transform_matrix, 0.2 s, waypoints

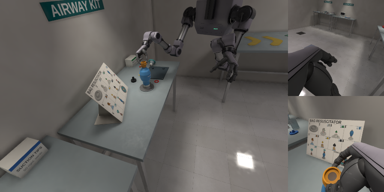R 665 -188 235, 26 58 -77, 87 -48 -7, 23, tips 16 19 124, 22 69 125, 5 45 62, -12 43 56, -28 40 51. L 521 340 244, 64 -19 -74, -28 -96 0, 96, tips 15 12 123, 26 -105 124, 5 -106 125, -16 -106 122, -40 -102 103. Base. Camera 1248 622 654, -45 -66 -60, -77 63 -12
right matrix: 0.412 0.874 0.256 0.665 0.657 -0.480 0.582 -0.188 0.631 -0.072 -0.772 0.235; gripper: 0.023; thumb: 0.016 0.019 0.124; index: 0.022 0.069 0.125; middle: 0.005 0.045 0.062; ring: -0.012 0.043 0.056; little: -0.028 0.040 0.051
left matrix: 0.712 -0.277 0.645 0.521 -0.205 -0.961 -0.186 0.340 0.671 0.000 -0.741 0.244; gripper: 0.096; thumb: 0.015 0.012 0.123; index: 0.026 -0.105 0.124; middle: 0.005 -0.106 0.125; ring: -0.016 -0.106 0.122; little: -0.040 -0.102 0.103
base: 0.000 0.000 0.000

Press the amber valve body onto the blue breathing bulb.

right matrix: 0.429 0.872 0.237 0.660 0.662 -0.482 0.575 -0.186 0.615 -0.090 -0.783 0.213; gripper: 0.008; thumb: 0.020 0.061 0.108; index: 0.019 0.029 0.105; middle: 0.005 0.045 0.063; ring: -0.012 0.042 0.056; little: -0.027 0.040 0.051
left matrix: 0.714 -0.277 0.643 0.518 -0.206 -0.961 -0.186 0.341 0.670 0.000 -0.743 0.243
